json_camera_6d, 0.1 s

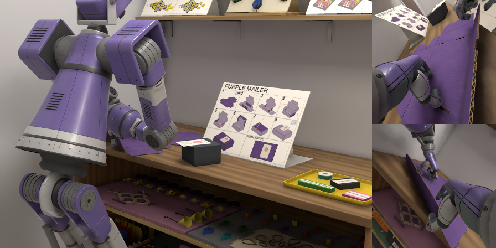R -270 78 2135, 11 90 42, 40 -43 81, 26, tips 16 19 107, 16 75 108, 7 44 74, -10 41 66. L -251 68 2354, 7 97 24, -90 -4 44, 25, tips 17 -19 106, 16 -75 107, 7 -43 74, -10 -41 66. Base. Camera 524, 0 -98 -19
{"right": {"position": [-0.270, 0.078, 2.135], "rotation": [-0.911, -0.082, 0.404, 0.398, -0.427, 0.812], "gripper": 0.026, "thumb": [0.016, 0.019, 0.107], "index": [0.016, 0.075, 0.108], "middle": [0.007, 0.044, 0.074], "ring": [-0.010, 0.041, 0.066]}, "left": {"position": [-0.251, 0.068, 2.354], "rotation": [-0.434, 0.247, -0.866, -0.898, -0.042, 0.438], "gripper": 0.025, "thumb": [0.017, -0.019, 0.106], "index": [0.016, -0.075, 0.107], "middle": [0.007, -0.043, 0.074], "ring": [-0.010, -0.041, 0.066]}, "base": [0.000, 0.000, 0.000]}

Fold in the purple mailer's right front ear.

{"right": {"position": [-0.253, 0.077, 2.142], "rotation": [-0.922, -0.074, 0.381, 0.375, -0.422, 0.825], "gripper": 0.026, "thumb": [0.016, 0.018, 0.107], "index": [0.016, 0.075, 0.108], "middle": [0.007, 0.044, 0.074], "ring": [-0.010, 0.041, 0.066]}, "left": {"position": [-0.252, 0.081, 2.355], "rotation": [-0.437, 0.238, -0.868, -0.896, -0.025, 0.444], "gripper": 0.028, "thumb": [0.015, -0.016, 0.108], "index": [0.016, -0.075, 0.107], "middle": [0.007, -0.043, 0.074], "ring": [-0.010, -0.041, 0.066]}, "base": [0.000, 0.000, 0.000]}
